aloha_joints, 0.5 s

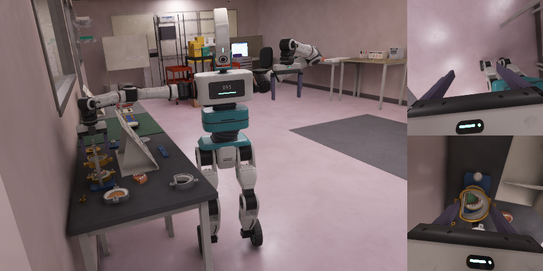R joints 109 75 -108 47 -87 94 136, 398 -696 993, 0 0 -100, -26 96 0, 89. L joints 153 61 -116 118 129 -104 55, 312 276 1174, 0 0 -100, 0 -100 0, 128. Torso joints 383. Base. Camera 1756 -339 1498, -94 11 -32, 14 99 -7
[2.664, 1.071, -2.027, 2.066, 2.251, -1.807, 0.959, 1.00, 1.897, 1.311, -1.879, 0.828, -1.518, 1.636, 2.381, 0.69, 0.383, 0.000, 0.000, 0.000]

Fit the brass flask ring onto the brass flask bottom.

[2.665, 1.074, -2.028, 2.068, 2.250, -1.808, 0.959, 1.00, 1.818, 1.333, -1.883, 0.859, -1.481, 1.553, 2.401, 0.60, 0.383, 0.000, 0.000, 0.000]
